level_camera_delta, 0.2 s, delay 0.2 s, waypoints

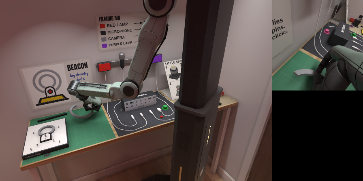R -320 656 1032, -26 95 20, 87 14 47, 1, tips 23 41 128, 24 68 131, 8 54 76, -14 51 68. Base. Camera 1493, -1 45 89, 100 3 0

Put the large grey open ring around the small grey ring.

R477469478508469502499t501508497i502492496m500499501r500499500 B500500500
